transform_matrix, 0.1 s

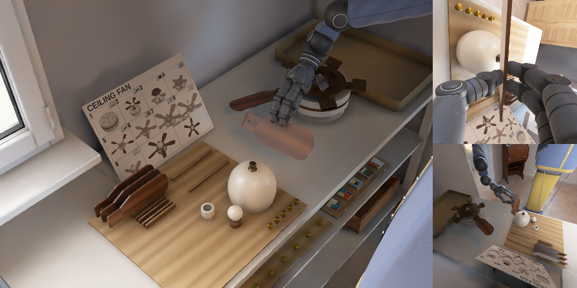R 670 -284 1048, -9 78 -62, -7 62 78, 0, tips 0 -11 175, 15 9 178, -15 9 177. Base. Camera -21 677 1996, 53 -53 -66, -72 -69 -3
matrix: -0.993 -0.073 -0.090 0.670 -0.116 0.617 0.778 -0.284 -0.001 0.783 -0.621 1.048; gripper: 0.000; thumb: 0.000 -0.011 0.175; index: 0.015 0.009 0.178; middle: -0.015 0.009 0.177
base: 0.000 0.000 0.000

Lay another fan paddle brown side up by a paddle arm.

matrix: -0.999 0.019 0.036 0.650 0.041 0.539 0.841 -0.327 -0.003 0.842 -0.540 1.041; thumb: 0.000 0.025 0.151; index: 0.015 -0.021 0.161; middle: -0.015 -0.019 0.162
